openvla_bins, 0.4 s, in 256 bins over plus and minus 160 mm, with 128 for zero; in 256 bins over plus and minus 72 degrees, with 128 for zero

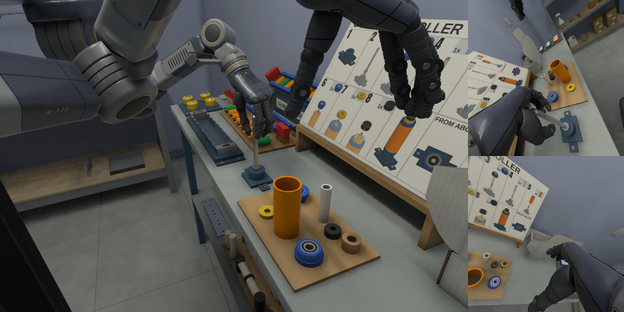R 122 -55 303, 7 88 47, 100 -5 -4, 96, tips 15 -12 123, 21 106 124, 4 106 125, -13 107 122, -28 104 102. L 47 -60 679, 11 90 43, -62 -27 73, 27, tips 15 -26 124, 23 -68 125, 6 -68 125, -10 -41 61, -22 -40 56. Base. Camera 412, -7 -88 -48

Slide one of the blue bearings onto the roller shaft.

128 128 128 128 128 128 255 128 128 128 128 128 128 128 128 128 128 128 128 128 128 128 127 120 123 128 128 128 72 128 128 128 128 128 128 128 129 128 128 128 130 128 128 129 128 128 128
